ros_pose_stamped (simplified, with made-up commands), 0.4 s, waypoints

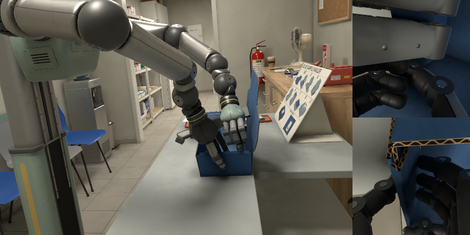R 569 -122 48, 38 10 -92, -4 100 9, 15, tips 0 -19 145, 23 15 146, 0 14 146, -23 12 145. L 628 -118 77, 15 -59 -79, 17 80 -57, 0, tips 0 -16 135, 23 -11 108, 0 -11 108, -23 -11 109. Base. Camera 604 -986 393, -18 96 -22, 98 16 -10
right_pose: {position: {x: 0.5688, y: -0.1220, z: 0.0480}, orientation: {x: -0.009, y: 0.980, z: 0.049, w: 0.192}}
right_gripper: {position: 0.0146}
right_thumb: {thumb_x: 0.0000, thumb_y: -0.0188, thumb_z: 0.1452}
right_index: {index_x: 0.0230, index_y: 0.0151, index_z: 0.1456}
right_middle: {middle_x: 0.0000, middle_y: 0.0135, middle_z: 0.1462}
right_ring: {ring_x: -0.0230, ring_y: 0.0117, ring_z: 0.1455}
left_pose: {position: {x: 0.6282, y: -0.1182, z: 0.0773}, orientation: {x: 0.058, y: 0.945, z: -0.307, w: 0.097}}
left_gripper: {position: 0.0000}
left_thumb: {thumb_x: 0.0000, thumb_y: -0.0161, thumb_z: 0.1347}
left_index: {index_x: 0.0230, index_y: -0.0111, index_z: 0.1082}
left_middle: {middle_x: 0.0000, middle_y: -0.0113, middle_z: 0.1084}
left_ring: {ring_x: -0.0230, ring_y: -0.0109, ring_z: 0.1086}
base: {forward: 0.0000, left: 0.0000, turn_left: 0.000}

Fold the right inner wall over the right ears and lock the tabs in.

right_pose: {position: {x: 0.5690, y: -0.1208, z: 0.0474}, orientation: {x: -0.010, y: 0.980, z: 0.050, w: 0.192}}
right_gripper: {position: 0.0000}
right_thumb: {thumb_x: 0.0000, thumb_y: -0.0088, thumb_z: 0.1417}
right_index: {index_x: 0.0230, index_y: 0.0118, index_z: 0.1442}
right_middle: {middle_x: 0.0000, middle_y: 0.0105, middle_z: 0.1454}
right_ring: {ring_x: -0.0230, ring_y: 0.0103, ring_z: 0.1450}
left_pose: {position: {x: 0.6236, y: -0.1179, z: 0.0682}, orientation: {x: 0.062, y: 0.948, z: -0.298, w: 0.093}}
left_gripper: {position: 0.0037}
left_thumb: {thumb_x: 0.0000, thumb_y: 0.0111, thumb_z: 0.1499}
left_index: {index_x: 0.0230, index_y: -0.0112, index_z: 0.1081}
left_middle: {middle_x: 0.0000, middle_y: -0.0112, middle_z: 0.1086}
left_ring: {ring_x: -0.0230, ring_y: -0.0111, ring_z: 0.1086}
base: {forward: -0.0001, left: 0.0000, turn_left: 0.000}
